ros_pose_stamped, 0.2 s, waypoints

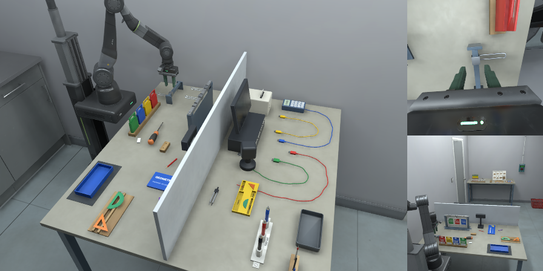R 420 146 120, 0 0 -100, -100 -2 0, 40. Base. Camera 1281 -1401 1162, -30 71 -64, 93 36 -4
pose: {position: {x: 0.4200, y: 0.1464, z: 0.1198}, orientation: {x: 0.714, y: -0.700, z: -0.001, w: 0.001}}
gripper: {position: 0.0399}
base: {forward: 0.0000, left: 0.0000, turn_left: 0.000}

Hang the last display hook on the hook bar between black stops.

pose: {position: {x: 0.4178, y: 0.1441, z: 0.0951}, orientation: {x: 0.713, y: -0.701, z: -0.001, w: 0.002}}
base: {forward: 0.0003, left: 0.0005, turn_left: 0.000}
